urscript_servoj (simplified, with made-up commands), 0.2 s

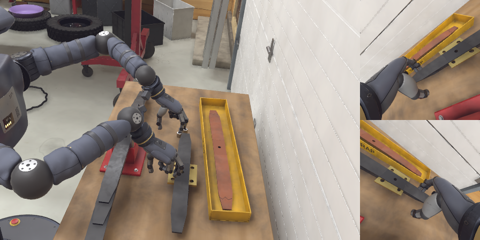R joints 92 28 -85 86 -120 75 -119, 653 -84 129, 1 3 -100, 100 2 1, 62, tips 15 8 125, 23 85 126, 7 85 126, -10 40 66, -22 39 59. L joints 103 39 -101 92 69 -65 62, 645 167 129, 0 -3 -100, -100 -2 0, 62, tips 15 -8 124, 24 -85 126, 6 -86 126, -10 -40 66, -21 -39 59. Torso joints 596. Base. Camera 731 -982 892, -4 85 -53, 99 10 8
right: servoj([1.6022, 0.4845, -1.4771, 1.5097, -2.0949, 1.3089, -2.0797])
right: rq_move(91)
right: set_thumb([0.015, 0.008, 0.125])
right: set_index([0.023, 0.085, 0.126])
right: set_middle([0.007, 0.085, 0.126])
right: set_ring([-0.010, 0.040, 0.066])
right: set_little([-0.022, 0.039, 0.059])
left: servoj([1.7994, 0.6794, -1.7573, 1.6060, 1.2035, -1.1386, 1.0743])
left: rq_move(90)
left: set_thumb([0.015, -0.008, 0.124])
left: set_index([0.024, -0.085, 0.126])
left: set_middle([0.006, -0.086, 0.126])
left: set_ring([-0.010, -0.040, 0.066])
left: set_little([-0.021, -0.039, 0.059])
set_torso([0.596])
set_base([0.000, 0.000, 0.0000])

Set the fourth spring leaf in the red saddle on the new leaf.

right: servoj([1.5554, 0.4488, -1.4900, 1.3231, -2.1019, 1.1892, -2.2065])
right: rq_move(90)
right: set_thumb([0.015, 0.009, 0.125])
right: set_index([0.023, 0.086, 0.126])
right: set_ring([-0.010, 0.040, 0.065])
right: set_little([-0.021, 0.040, 0.058])
left: servoj([1.7307, 0.5542, -1.7728, 1.4059, 1.1861, -1.0588, 1.0425])
left: set_thumb([0.015, -0.009, 0.124])
left: set_ring([-0.010, -0.041, 0.066])
left: set_little([-0.021, -0.040, 0.059])
set_torso([0.595])
set_base([0.000, 0.000, 0.0004])
